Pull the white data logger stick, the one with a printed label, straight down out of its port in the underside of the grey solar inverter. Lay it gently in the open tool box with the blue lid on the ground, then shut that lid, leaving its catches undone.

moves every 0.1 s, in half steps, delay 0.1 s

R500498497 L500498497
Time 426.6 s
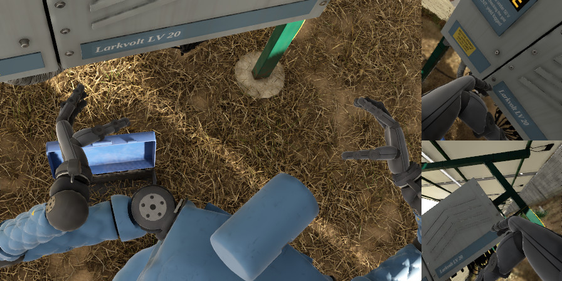C569 R619739342405510528523467592096t517487622i529606624m506607625r482607621e697808288 L487738346564514575576473441096t517513622i529394624m506393625r482393621e438792285

R500494497 L500494497
R498488496e498490496 L498488496e498490493
R498478493e498482490 L498480493e498480487
R497470492e495474485 L498472493e495470485
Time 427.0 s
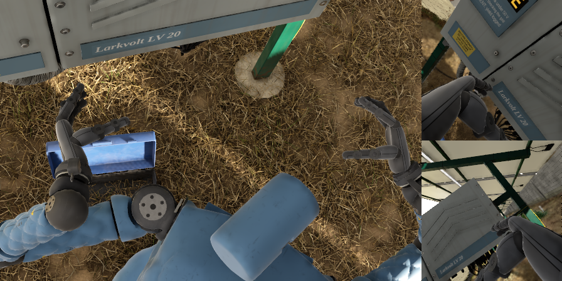C569 R619737342405510528523468592096t517487622i529606624m506607625r482607621e697807287 L487736346564514575576473441096t517513622i529394623m506393625r482393621e438791284

R498464496501500499500e494466483 L498464496501500499500e492462485
R500456497e494460483 L498456496e492454485
R500450497e493454487 L498450496e494444483
R500448497e491454489 L500450497e494442483
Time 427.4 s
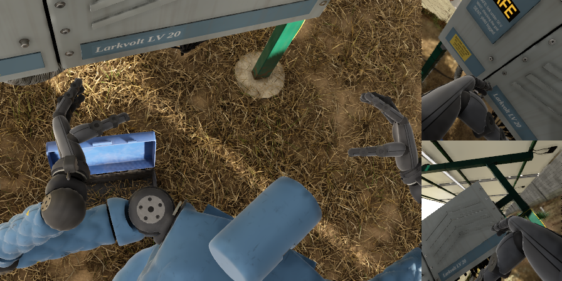C569 R619728341405511528523467591096t517487622i529606624m506607625r482607621e696798284 L486728345564513575575473440096t517513622i529394623m506393625r482393621e437783280

R498450496e490456488 L500452497e492446485
R498454496e491458486 L500454497e493446487
R500456497e491460486 L500454497e491448489
R501456499e492460485 L500456497e493450490
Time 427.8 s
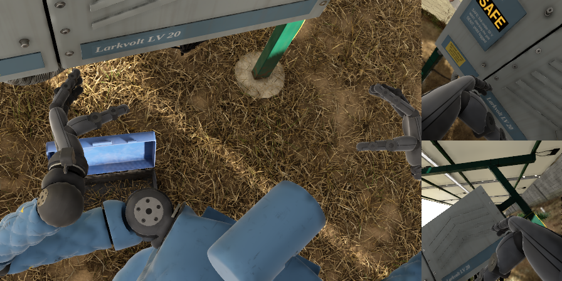C569 R619718341405511528523467592096t517487622i529606624m506607625r482607621e694788281 L486717345564513575575473440096t517513622i529394624m506393625r482393621e436771276

R500456497e493460487 L500456497e493450490
R501458499e493462487 L500458497e493452490
R500460497e493464487 L500460497e493454490
R500458497e493462487 L500458497e493452490
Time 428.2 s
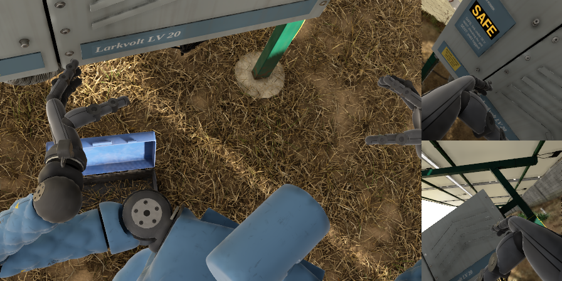C569 R619708341405511528523467592096t517487622i529606624m506607625r482607621e692779279 L486708345564513575575473440096t517513622i529394623m506393625r482393621e434760274

R501458499e493462487 L500458497e494450492
R501456499e493460490 L501456499e494450492
R500462497e493464490 L501462499e493454493
R500462497e494462489 L500460497e493454493
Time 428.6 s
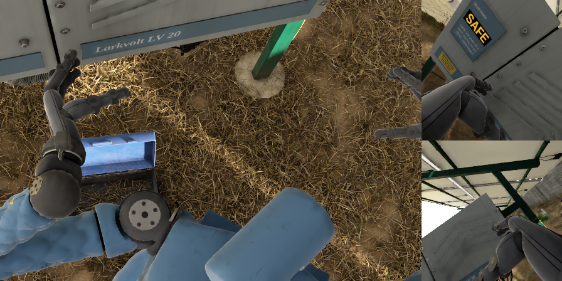C569 R619699341405511528523467591096t517487622i529606624m506607625r482607621e691769276 L486699345564513575575473440096t517513622i529394623m506393625r482393621e433749272

R500460497e494462489 L500458497e494452492
R500458497e494460492 L500456497e494450492
R501456499e493458493 L501458499e496450493
R501458499e494462492 L501460499e494452495
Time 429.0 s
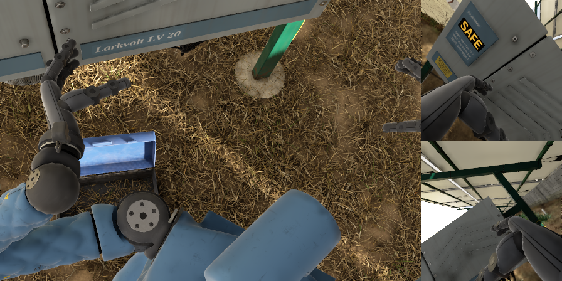C569 R619691341405511528523467592096t517487622i529606624m506607625r482607621e689761274 L486691345564513575575473440096t517513622i529394623m506393625r482393621e431739270

R500458497e494460492 L500458497e494450495
R500458497e494460492 L500456497e496450493
R501458499e494460492 L500456497e496450493
R500458500e494458492 L501456499e496448496
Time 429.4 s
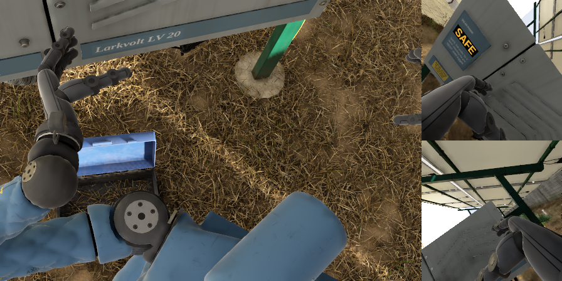C569 R619682341405511528523467591096t517487622i529606624m506607625r482607621e688751272 L486682345564513575575473440096t517513622i529394623m506393625r482393621e430728268

R500456500e494456492 L501456499e496448496
R501456499e496458493 L501456499e497448494
R501460499e496460493 L501458499e497452494
R501466499e497464492 L501464499499500501500e497456494
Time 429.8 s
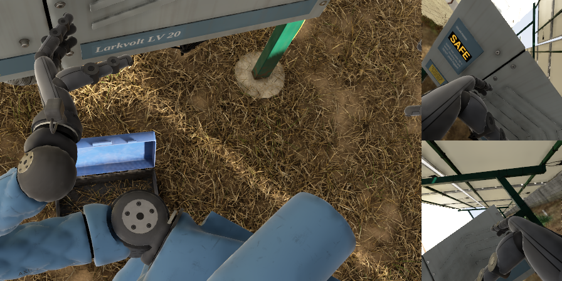C569 R619673342405511528523467592096t517487622i529606623m506607625r482607621e687742270 L487672346564513575575473440096t517513622i529394623m506393625r482393621e429717267

R500472497499500501500e497470492 L500474497e496464496
R500480497e497480494 L500482497e497478494
R500490497e499492499
Re500498500 L501494499
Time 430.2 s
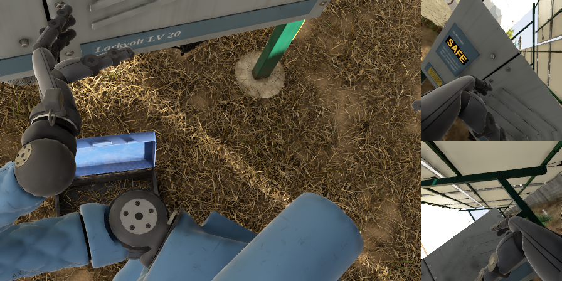C569 R619668342404511528523468592096t517487622i529606623m506607625r482607621e686735269 L487668346564514575576473441096t517513622i529394623m506393625r482393621e428709266

R501496499
hold
hold
L514514508493504502500t500499500i500501500m500501500r500501500
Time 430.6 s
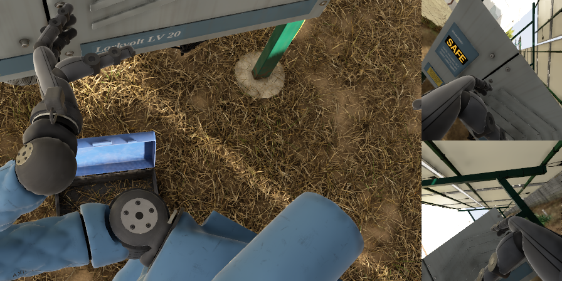C569 R620668343404511528523468592096t517487622i529606623m506607625r482607621e686735269 L487668346564514575576473441096t517513622i529394624m506393625r482393621e429709266

L532534525484510502500t500494502i499506501m500507500r501507500
L549552538476514502500t500489502i499511501m500512500r501512500
L559564545469518504500t500486501i499514501m500512500r501512500
L562570548468518502500t500488500i499512500m500512500r501512500
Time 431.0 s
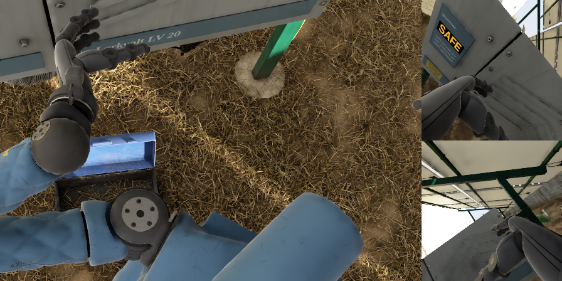C569 R619668343404511528523468592096t517487622i529606624m506607625r482607621e686735269 L495677353570526567571465439085t517504624i528403625m506402625r483402621e428705270

L561570546469518501500t500491499i499510500m500512500r501511500
L561574544470518502500t500496500i500504500m500505500r500505500
L561576541470518502500t500495500i500503500m500504500r500504500
L558580538472516501500t500490500i500504500
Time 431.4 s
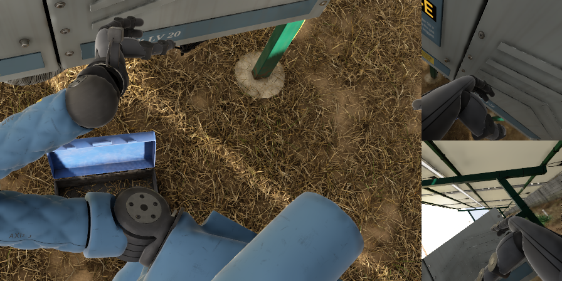C569 R619668342404511528523468592096t517487622i529606623m506607625r482607621e686735269 L510695363577541548563452440063t517494624i527414625m506414625r484413621e429697284

L555582535475516501500t500498500i500502500m500502500
L553584528476516499500t500494500i500504500m500503500
L550586525477514498500t500503500i500499500m500501500
L549590521480512498500
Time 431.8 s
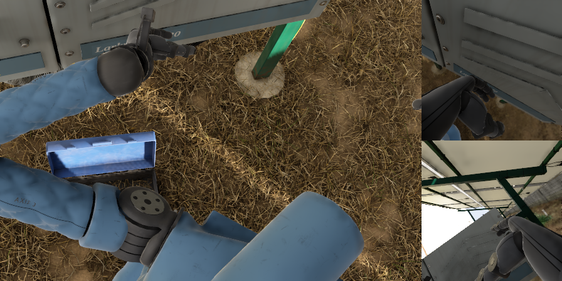C569 R619668343405511528523468592096t517487622i529606624m506607625r482607621e686735269 L522714370582549529556440443054t517487624i527418625m506416625r484415621e431694302

L546594519483512498500m500499500
L542596517486512498500
L539598514489510497500e512560569
L533600512491506497500e512576563
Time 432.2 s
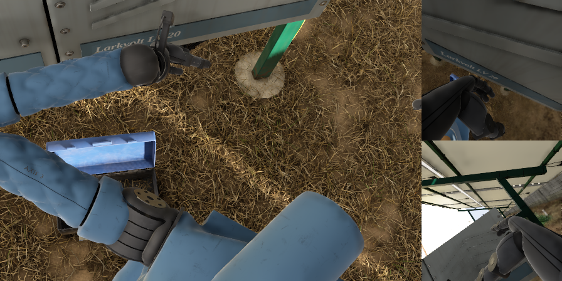C569 R619668343405511528523468592096t517487622i529606623m506607625r482607621e686735269 L532736374585550515550432446058t517490624i527416625m506416625r484415621e434700318

L529602511494504497500
L520602511500502497500
L512604511506498500500
L502604513513492501500
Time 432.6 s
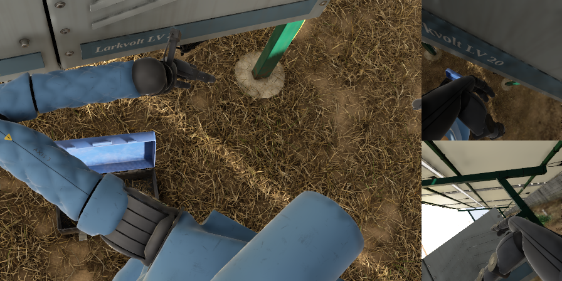C569 R619668343404511528523468592096t517487622i529606623m506607625r482607621e686735269 L538760377586549511547429447058t517491624i527416625m506416625r484415621e437717329

L491600516517486502500
L481580515520482502500
L475560515520480502500
L473548513520480502500e501566482
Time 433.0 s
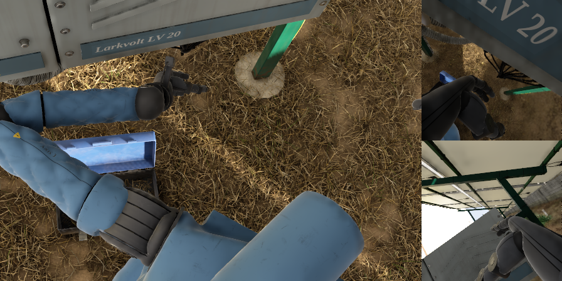C569 R619668343404511528523468592096t517487622i529606623m506607625r482607621e686735269 L536780381584547526553437444058t517491624i527416625m506416625r484415621e438730330

L469542509521478504500e500596462
L461538507521476506500e500602448
L455530501524474506500e504596438
L452526499524472506500e509590432
